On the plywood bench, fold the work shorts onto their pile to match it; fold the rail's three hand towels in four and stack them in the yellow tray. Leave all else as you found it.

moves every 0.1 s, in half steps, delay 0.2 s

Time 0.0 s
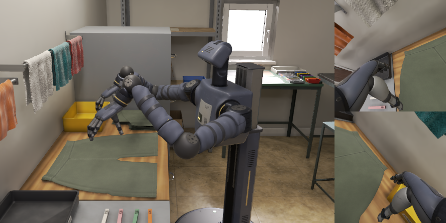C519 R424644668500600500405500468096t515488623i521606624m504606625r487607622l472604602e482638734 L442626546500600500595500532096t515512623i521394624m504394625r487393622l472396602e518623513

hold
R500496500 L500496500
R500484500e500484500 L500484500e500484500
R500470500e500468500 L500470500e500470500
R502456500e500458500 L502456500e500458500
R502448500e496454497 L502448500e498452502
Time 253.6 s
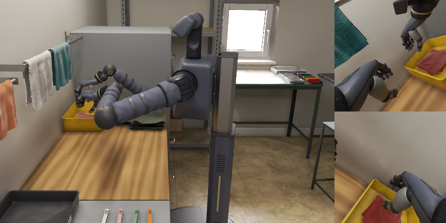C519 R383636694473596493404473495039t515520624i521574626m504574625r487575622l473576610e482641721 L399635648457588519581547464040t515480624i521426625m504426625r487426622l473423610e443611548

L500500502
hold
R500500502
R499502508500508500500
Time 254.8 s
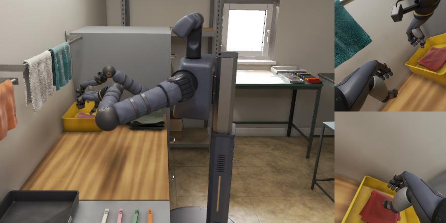C519 R382640703476597498406477527037t515521624i521573626m504573625r487573622l473575610e481641722 L400635646457589519581546464040t515481624i521426625m504426625r487426622l473423610e443611547

R498516532497534495500r500499500l500498500e493486509
R498514532497534495500t500505499i500496499m500498499e492488503
R498516530497534495500t499500500i500499500m500499500r500499500e489492492
R498516526497534495500t500505499i500497499m500498499e488488496
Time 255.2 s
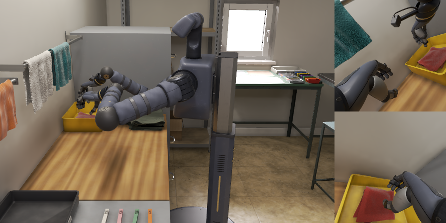C519 R382643710479598501416482551035t516522624i521572626m504572625r487572622l473574610e480639722 L400635646457589519581546464040t515481624i521426625m504426625r487426622l473423610e443611547

R501516524497534495500t500510498i500495499m500497499e488482502
R502516527495536495500t500499500i500501500m500499500e488484498
R504518527495534495500t500497501m500501501r500499500
R507518525495534493500t500494501i500503501m500501501
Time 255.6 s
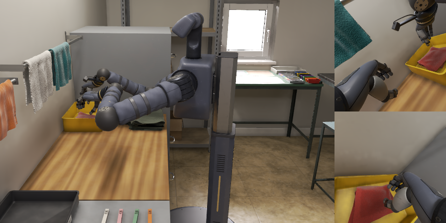C519 R382646716483598503431486571024t515529623i521567624m504569624r487571621l473573610e477636722 L399635646457589519581547464040t515481624i521426625m504426625r487426622l473423610e443611547

R511518526495534493500
R513520524495534493500 L500500500
R515522524495534495500t500501500l500499500
R517524523495534495500t500501500
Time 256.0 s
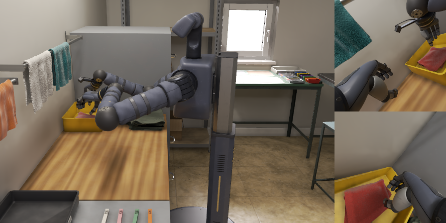C519 R384651722488599502451492587031t515524624i521570625m504570625r487570621l473573610e475635718 L399635646457589519581546464040t515481624i521426625m504426625r487426622l473423610e443611547

R518526519495534493500
R518530513495534493500
R517534510497532495500i500499500
R518548504497522495500
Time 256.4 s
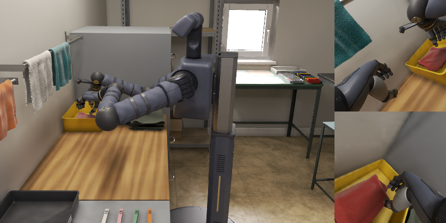C519 R388656726492600500474497596031t515524624i521570625m504570625r487570621l473572610e474634715 L400635646457589519581546464040t515481624i521426625m504426625r487426622l473423610e443611547

R518558503498512498500
R514558502
R510548501500502500500
R506526501
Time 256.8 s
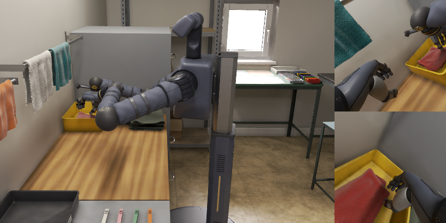C519 R391667727494600499488500599030t515524624i521569625m504570625r487570621l473572610e476638713 L399635646457589519581546464040t515481624i521426625m504426625r487426622l473423610e443611547

hold
hold
R500508500
R500516498
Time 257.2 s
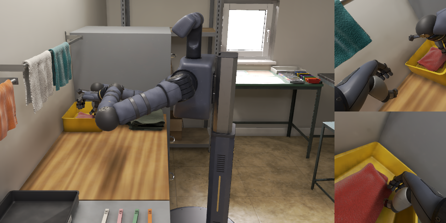C519 R392671727494600499488500599030t515524624i521569625m504570625r487570621l473572610e477640713 L399635646457589519581546464040t515481624i521426625m504426625r487426622l473423610e443611547

R501520496
R500516498
R500510498
hold
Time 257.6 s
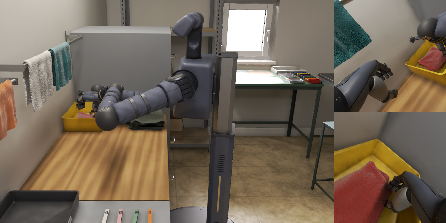C519 R392675727494600499488500599030t515525624i521569625m504570625r487570621l473572610e478640712 L399635646457589519581546464040t515481624i521426625m504426625r487426622l473423610e443611547

hold
R500502500
hold
hold
R500502500t499499501
R500504500
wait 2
Rt500502500i500498500m500497500r500497500l500497500
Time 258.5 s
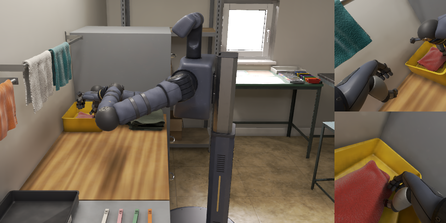C519 R392675727494600500488500599030t515524625i521569625m504570625r487570621l473572610e478641712 L400635646457589519581547464040t515481624i521426625m504426625r487426622l473423610e443611547

R500504500t501510498i500496499m500498499r500494500l500494500
Rt502518495i500492498m500496499r500494500l500494500
Rt502520494i500490498m500496499r500495500l500495500
Rt501515495m500496499
Rt501515494i499490497m500495498r500498500
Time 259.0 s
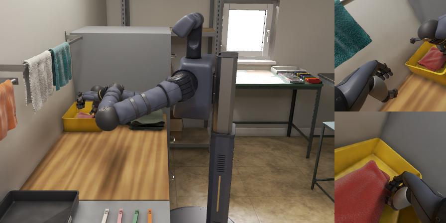C519 R392676727494600500488500599010t516540621i521563624m504566624r487564621l473566610e478641712 L400635646457589519581546464040t515481624i521426625m504426625r487426622l473423610e443611547

R500504500t501510496m500496499r500498500l500498500
Rt500506498i500493498r500498500
Rt500501500i500495499m500499501r500498500l500497500
Rt500498501i500497500m500500501r500498500
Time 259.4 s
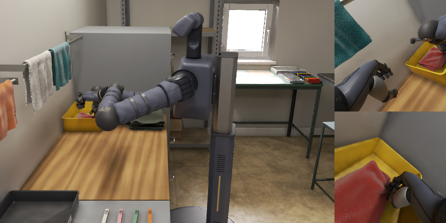C519 R392676727494600500488500599002t516544620i521561624m504562623r487561621l473563610e478641712 L400635646457589519581547464040t515481624i521426625m504426625r487426622l473423610e443611547

Rt500499501r500498500
Rt500505499i500494499m500498500l500499500
Rt501508497i500493498m500497499r500499500
Rt502516493i499488496m500495498r500499500l500498500
Rt502517492i499487495m500494498r500498500
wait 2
Rt502517492r500499500l499499500
Ri500486495m501495498
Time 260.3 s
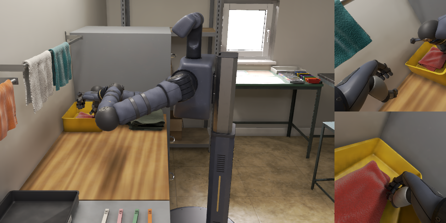C519 R392676727494600500488500599000t516544621i520560624m504559624r487557621l473559610e478641712 L400635646457589519581546464040t515481624i521426625m504426625r487426622l473423610e443611547

hold
R500504500t502517492r500499500l500499500
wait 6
R498496502
R496492501
R494490503
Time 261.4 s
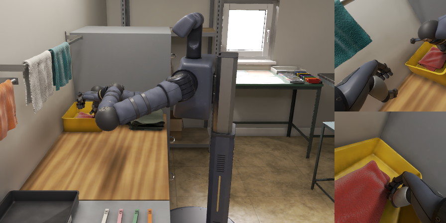C519 R392676727494600500488500599000t517544621i521560625m505559624r487556621l472558610e478641712 L400635646457589519581547464040t515481624i521426625m504426625r487426622l473423610e443611547

R496488501
R496484501
R496484501
R498490502t501518492
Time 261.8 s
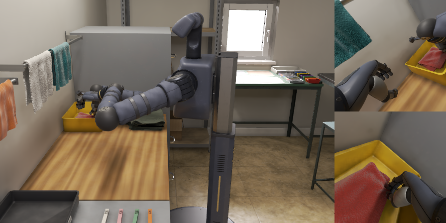C519 R391673727494600499488500599000t517544621i521560625m505559624r487556621l472558610e476639712 L399635646457589519581546464040t515481624i521426625m504426625r487426622l473423610e443611547

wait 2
Ri499485495r500499500l500499500
R500500502m500494498
R497496504500496500500
R495492505500494500500t501519491i498484494
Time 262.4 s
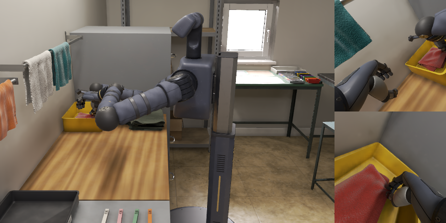C519 R391672727494600499488500599000t517545621i522560625m505559624r487555622l472557610e476639712 L399635646457589519581546464040t515481624i521426625m504426625r487426622l473423610e443611547

R491490507500492500500m500494498r500499500l500499500
R489492509500488500500
R489494509500486498500
R489496509500488500500
